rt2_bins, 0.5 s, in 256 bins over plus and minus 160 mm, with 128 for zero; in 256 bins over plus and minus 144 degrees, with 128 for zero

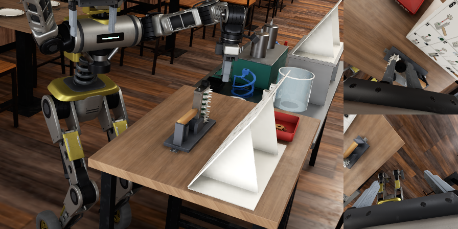R 445 -260 365, 0 0 -100, 0 -100 0, 110. L 555 186 198, 0 0 -100, 80 -60 0, 26. Base. Camera 1616 -908 741, -70 58 -42, 60 79 10

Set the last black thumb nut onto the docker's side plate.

0 128 128 128 128 128 128 0 127 68 132 128 128 173 223 128 128 128
